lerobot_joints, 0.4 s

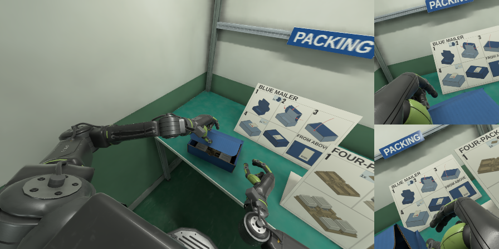R joints 31 35 -83 122 -47 -86 156, 444 -71 135, 78 52 -35, 60 -77 21, 18, tips 16 30 124, 23 64 125, 7 63 125, -10 41 64, -21 39 58. L joints 43 54 -56 126 26 -48 74, 481 104 192, 25 -49 -84, -94 9 -34, 35, tips 15 -13 124, 15 -82 125, 6 -43 74, -10 -40 66, -21 -39 60. Torso joints 455. Base. Camera 94 37 627, 63 32 -71, 45 -89 0
{"right_j1.pos": 30.5, "right_j2.pos": 35.5, "right_j3.pos": -82.9, "right_j4.pos": 122.1, "right_j5.pos": -47.0, "right_j6.pos": -86.1, "right_j7.pos": 156.4, "right_grip.pos": 19, "right_thumb_x.pos": 15.6, "right_thumb_y.pos": 30.2, "right_thumb_z.pos": 124.1, "right_index_x.pos": 22.8, "right_index_y.pos": 63.7, "right_index_z.pos": 125.5, "right_middle_x.pos": 6.6, "right_middle_y.pos": 63.0, "right_middle_z.pos": 125.1, "right_ring_x.pos": -9.8, "right_ring_y.pos": 41.0, "right_ring_z.pos": 64.0, "right_little_x.pos": -21.2, "right_little_y.pos": 39.1, "right_little_z.pos": 58.3, "left_j1.pos": 42.7, "left_j2.pos": 54.4, "left_j3.pos": -56.0, "left_j4.pos": 126.3, "left_j5.pos": 26.2, "left_j6.pos": -48.2, "left_j7.pos": 74.0, "left_grip.pos": 36, "left_thumb_x.pos": 15.1, "left_thumb_y.pos": -12.5, "left_thumb_z.pos": 124.3, "left_index_x.pos": 14.9, "left_index_y.pos": -81.5, "left_index_z.pos": 125.3, "left_middle_x.pos": 6.5, "left_middle_y.pos": -43.4, "left_middle_z.pos": 74.0, "left_ring_x.pos": -10.1, "left_ring_y.pos": -40.1, "left_ring_z.pos": 66.1, "left_little_x.pos": -21.3, "left_little_y.pos": -38.6, "left_little_z.pos": 59.6, "t1.pos": 455.3, "forward.pos": 0.0, "left.pos": 0.0, "turn_left.pos": 0.0}

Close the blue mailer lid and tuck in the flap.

{"right_j1.pos": 39.5, "right_j2.pos": 38.1, "right_j3.pos": -76.7, "right_j4.pos": 127.8, "right_j5.pos": -20.5, "right_j6.pos": -87.6, "right_j7.pos": 141.0, "right_grip.pos": 18, "right_thumb_x.pos": 15.4, "right_thumb_y.pos": 30.3, "right_thumb_z.pos": 123.9, "right_index_x.pos": 23.3, "right_index_y.pos": 63.1, "right_index_z.pos": 125.8, "right_middle_x.pos": 6.6, "right_middle_y.pos": 62.9, "right_middle_z.pos": 125.0, "right_ring_x.pos": -9.8, "right_ring_y.pos": 39.9, "right_ring_z.pos": 65.8, "right_little_x.pos": -21.3, "right_little_y.pos": 39.1, "right_little_z.pos": 59.7, "left_j1.pos": 42.7, "left_j2.pos": 54.4, "left_j3.pos": -56.0, "left_j4.pos": 126.2, "left_j5.pos": 26.0, "left_j6.pos": -48.1, "left_j7.pos": 74.0, "left_grip.pos": 37, "left_thumb_x.pos": 14.5, "left_thumb_y.pos": -11.5, "left_thumb_z.pos": 124.5, "left_index_x.pos": 14.8, "left_index_y.pos": -81.4, "left_index_z.pos": 125.3, "left_middle_x.pos": 6.5, "left_middle_y.pos": -43.4, "left_middle_z.pos": 74.1, "left_ring_x.pos": -10.2, "left_ring_y.pos": -40.0, "left_ring_z.pos": 66.1, "left_little_x.pos": -20.6, "left_little_y.pos": -38.8, "left_little_z.pos": 59.0, "t1.pos": 455.6, "forward.pos": 0.0, "left.pos": 0.0, "turn_left.pos": 0.0}
